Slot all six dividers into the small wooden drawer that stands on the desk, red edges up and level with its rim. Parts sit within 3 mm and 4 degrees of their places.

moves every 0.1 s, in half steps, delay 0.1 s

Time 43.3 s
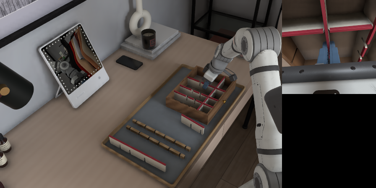C542 R564744529475595520439500421003e582631445

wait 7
R500500500500500500517
hold
hold
hold
hold
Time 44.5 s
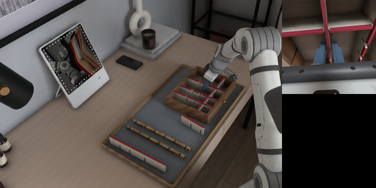C542 R564745530475595520439500421015e582631445

hold
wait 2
R500476500
R500450497
R497424485500502497500
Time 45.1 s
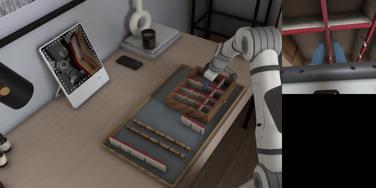C542 R564743530475595519439500421020e582631444

R490416467498502496500
R482426441497504490500
R476448419499506484500
R470470404501508483500
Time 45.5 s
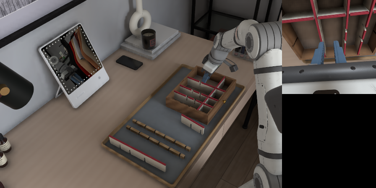C542 R562726521480596519437503422020e581621434

R468484400501508486500
R468494397497506490500
R466498396492506494500
R466502393485506493500
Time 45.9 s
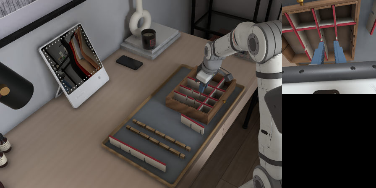C542 R555723500490598520434508425020e577611417

R466504393478506493500
R469506398476504492500
R473508411477504490500
R480512431483504492500
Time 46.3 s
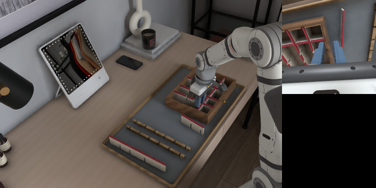C542 R548724478496600506431502427020e574607407

R485514453489502494500
R494508475
hold
hold
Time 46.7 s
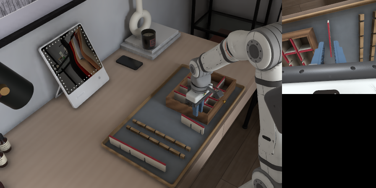C542 R546726470500600500430500428020e572606405

hold
R500524500
R498546499
R499564502
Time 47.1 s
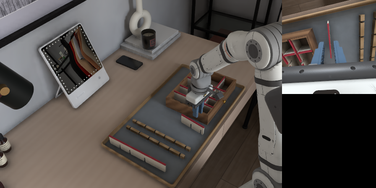C542 R546728470500600500430500428020e572607406

R499564502
R500558500
R500548500
R500536500
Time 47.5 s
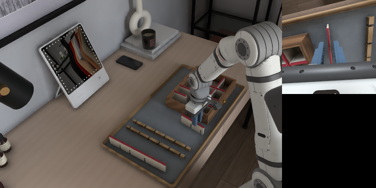C542 R545742470500600500430500428020e568611415

R500524500
R501512498
hold
R500500500
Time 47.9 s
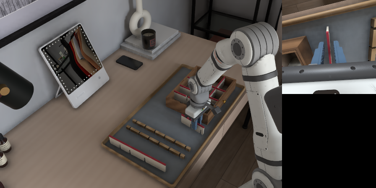C542 R545747470500600500430500428020e566613418

hold
R500500500500502500480
hold
hold
hold
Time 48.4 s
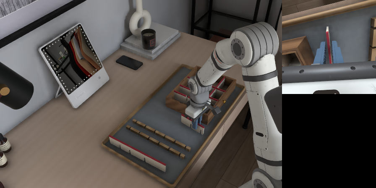C542 R545747470500600500430500429008e566613418

hold
hold
R500474500
R500448500
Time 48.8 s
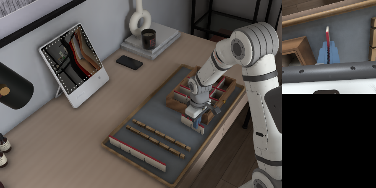C542 R545747470500600500430500429003e566613418

R500420500500498500500
R501408506500494500500
R502416514500482500500
R505438524500470500500
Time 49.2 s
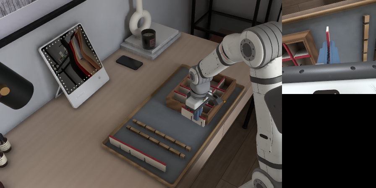C542 R545732470499600500431500427003e571608409

R505464529498464499500
R506482532500462500500
R505494529500462500500
R505500529500462500500
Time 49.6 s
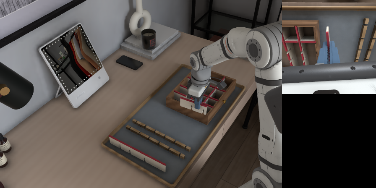C542 R546723476500600500450500413003e572607407

R505500529501462498500
R505500529501462498500
R505500529500462500500
R506500532502464501500
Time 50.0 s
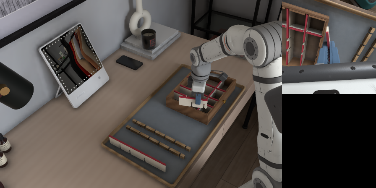C542 R548723482500600500476500403003e572609411

R507500530502464501500
R505500529500462500500
R505500529500462500500
R504500531500462500500
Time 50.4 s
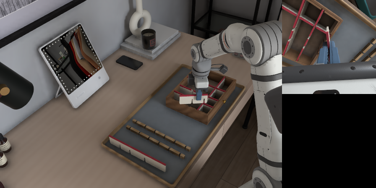C542 R549723487500600500499500400003e572611416

R505500529500462500500
R505498529500462500500
R505500529500462500500
R505500529502464501500
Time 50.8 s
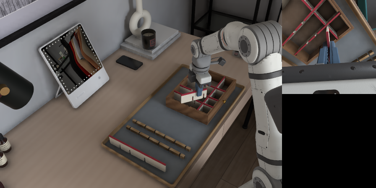C542 R550723494500600500530500405003e572613420

R505500529502464501500
R505500529500462500500
R505500529501462498500
R505502529501462498500
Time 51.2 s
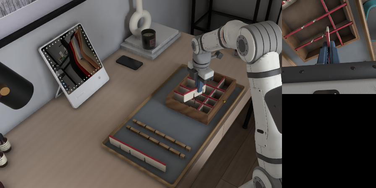C542 R551723500500600500555500416003e572615424

R507506528500466500500
R506512525500470500500
R504518518500476500500
R500518513500482500500
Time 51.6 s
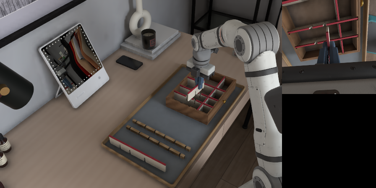C542 R552724506500600500574500433003e571618429

R500512507502490501500
R500504503
R501498498500500500500
hold
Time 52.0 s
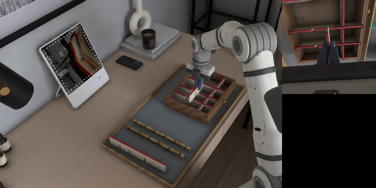C542 R552727508500600501579501439003e571620431

hold
R500514500
R500528500
R500536500
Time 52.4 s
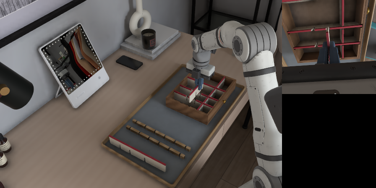C542 R552728508500600500579500439003e571620431

R500534500
R500534500
R500536500
R500538500
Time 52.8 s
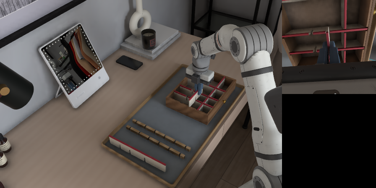C542 R552735508500600500579500439003e570623434

R500538500
R500532500
R501526498
R500514500
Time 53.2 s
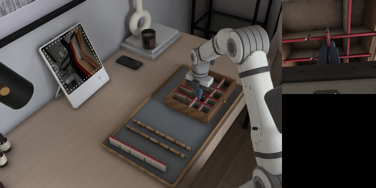C542 R552743508500600500579500439003e569626438

hold
hold
R500502500500500500517
hold
hold
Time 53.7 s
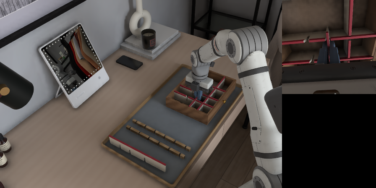C542 R552745508500600500579500439003e569627438

hold
hold
hold
hold
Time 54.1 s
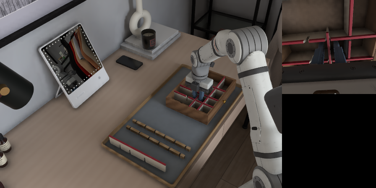C542 R552745508500600500579500439020e569627438

hold
R500474500
R500446500
R500416497500502500500
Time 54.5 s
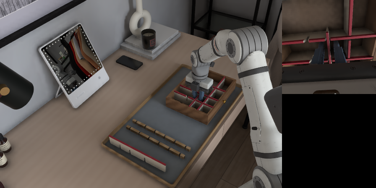C542 R552745508500600500579500439020e569626438

R496402495500504500500
R489392489500506500500
R482392481500510500500
R469400471502520501500
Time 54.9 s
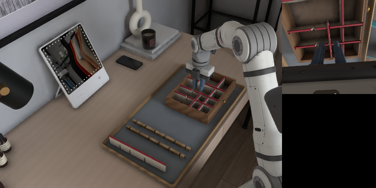C542 R551724507500600500578500437020e571619429

R458414460505528504500
R448442450508532503500
R443466446511534506500
R440486447511536509500
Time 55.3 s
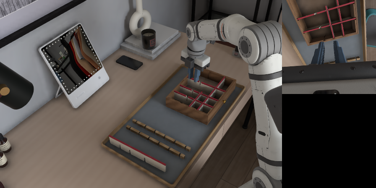C542 R543706499499600504565504424020e571611416

R440494447511536511500
R442498448510536513500
R441500445507536513500
R440500444505536514500
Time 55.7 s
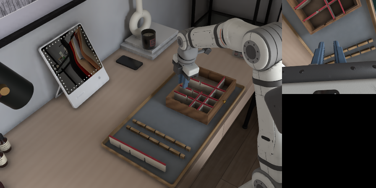C542 R531705488494599513543515411020e570606405

R438500443502536514500
R439498441499536512500
R441500439494536511500
R441500439490536507500
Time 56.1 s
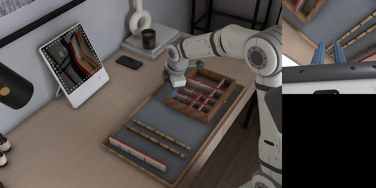C542 R518705476489598518517519403020e569604397

R441500439486536505500
R442500441484536501500
R445500440484536498500
R445500440485536496500
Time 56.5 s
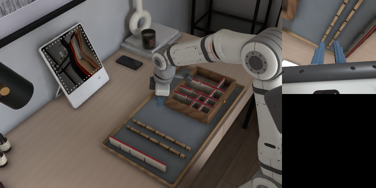C542 R507705465489598514494513401020e566604394

R445500440485536496500
R445500440486536495500
R447502441488536493500
R447506444492534494500
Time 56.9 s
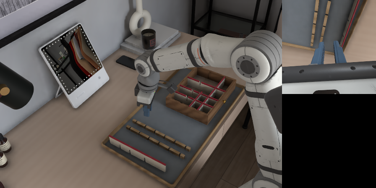C542 R494705451495600504465503406020e560605394

R453510449494530495500
R462512461497524498500
R473514472498518499500
R484508485500510500500
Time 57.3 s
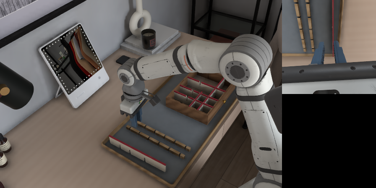C542 R485706441500600500446500416020e554607393

hold
R500500500499500502500
hold
hold
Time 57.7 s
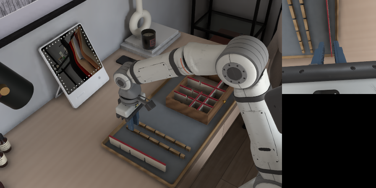C542 R482708439500600500442500418020e552608393

R500528500
R500560500
R500588500
R501596498
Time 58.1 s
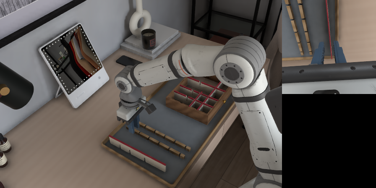C542 R482714439500600500442500418020e550609395

R501602498
R500600500
R500586500
R501568498
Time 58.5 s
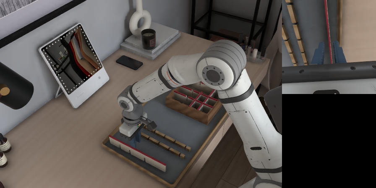C542 R482734439500600500442500418020e541615400

R501548498
R500534500
R499518502
hold
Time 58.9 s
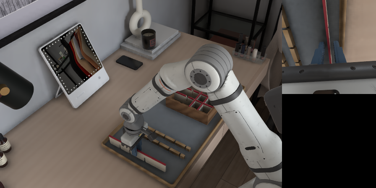C542 R482745439500600500442500418020e536619404

hold
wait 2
R500498500500500500480
hold
hold
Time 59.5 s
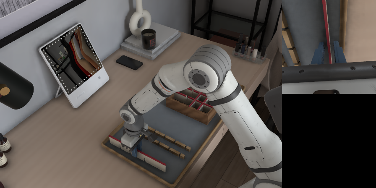C542 R482746439500600500442500418020e535620404

hold
hold
R501500498
hold
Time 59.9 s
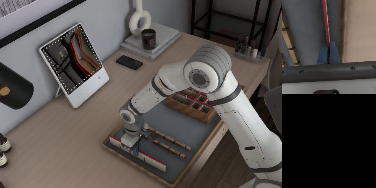C542 R482746439500600500442500418003e535620404

hold
hold
R500476500
R502450501
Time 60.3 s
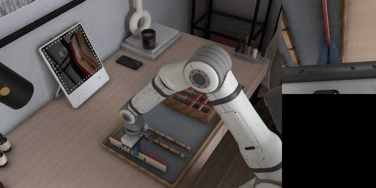C542 R483746439500600500442500418003e535619404

R503420502500498500500
R507408510500496500500
R524416531500484500500
R546438555500472500500
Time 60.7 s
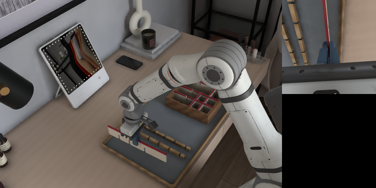C542 R484730440499600500444500417003e543614400

R556462571500466500500
R558480575501464498500
R561494575501462498500
R561500575501462498500
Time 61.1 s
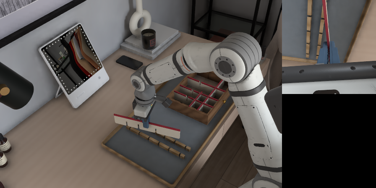C542 R495723455500600500467500406003e551611402

R561500575500462500500
R560500573500462500500
R561500575501462498500
R561500575501462498500
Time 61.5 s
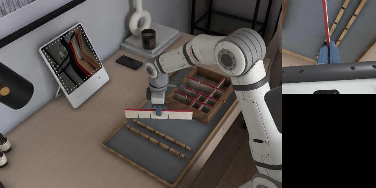C542 R508723470499600499494499400003e555612409

R561498575500462500500
R561500575500462500500
R560500576503462500500
R560500573501462498500
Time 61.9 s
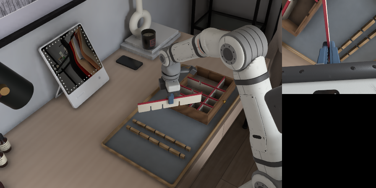C542 R521723486500600499521499402003e559614416

R560498573500462500500
R561500575500462500500
R561500575502464501500
R561500575503464500500
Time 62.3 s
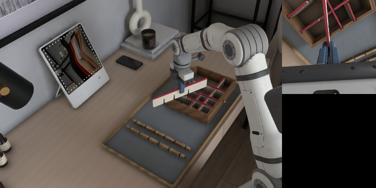C542 R534723501500600499547500412003e563618425

R561500575501462498500
R560502573501462498500
R556508568500466500500
R549512561500470500500
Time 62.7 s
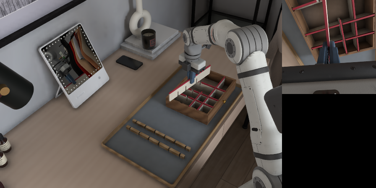C542 R546723517500600500568500427003e567624434

R539516548500476500500
R526516535502482501500
R515510517
R504502505501496498500
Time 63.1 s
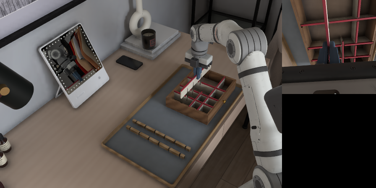C542 R554726526499600500579500439003e571630442

R500498500
hold
R500502500
R498514499
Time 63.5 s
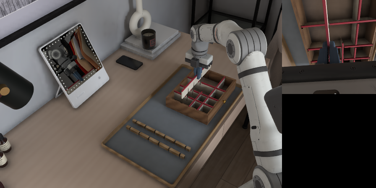C542 R554727526500600500580500440003e571631443

R498528499
R498534499
R500534500
R500534500
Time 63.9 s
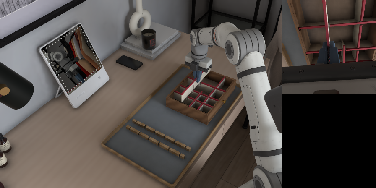C542 R553732526500600500580500439003e570632444

R500536500
R500538500
R501538498
R501532498
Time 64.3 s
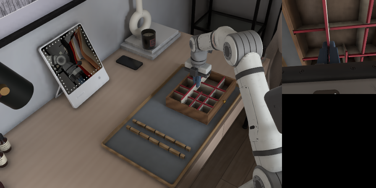C542 R553740526500600500580500439003e570635446

R500524500
R500514500
R500506500
hold
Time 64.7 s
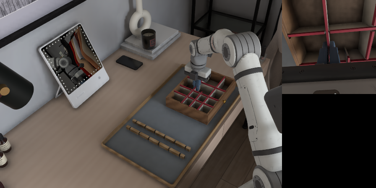C542 R553744526500600500580500439003e569637448

hold
R500500500500500500517
hold
hold
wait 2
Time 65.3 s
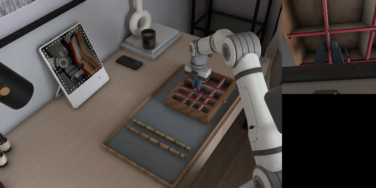C542 R553744526500600500580500439017e569637448

hold
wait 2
R500480500
R501456498
R501430496502500501500
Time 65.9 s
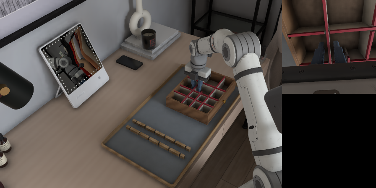C542 R553743526500600500580500439020e569637448

R502418494504500501500
R504412485510500503500
R505414474518500503500
R508422466519500505500
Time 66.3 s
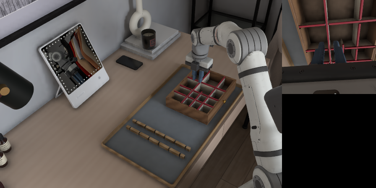C542 R554728525499600504580503440020e571628440

R508434466520500503500
R506452472518500503500
R504466478515500504500
R501484488
